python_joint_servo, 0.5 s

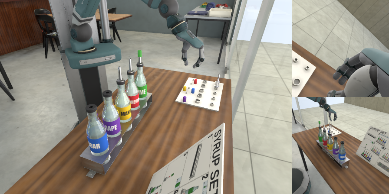R joints -30 29 89 25 0, 606 333 226, 0 -1 -100, 86 51 0, 23, tips 16 28 124, 24 66 125, 7 65 125. Torso joints 549. Base. Camera 1135 -167 506, -74 40 -54, 47 88 -1
arm.servo_j([-0.524, 0.507, 1.561, 0.432, -0.007])
arm.gripper.move(0.023)
arm.move_thumb(0.016, 0.028, 0.124)
arm.move_index(0.024, 0.066, 0.125)
arm.move_middle(0.007, 0.065, 0.125)
torso.move(0.549)
base.move(0.000, 0.000, 0.000)

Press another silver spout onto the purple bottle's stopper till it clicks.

arm.servo_j([-0.687, 0.716, 1.367, 0.410, 0.001])
arm.move_thumb(0.015, 0.028, 0.124)
arm.move_middle(0.007, 0.066, 0.125)
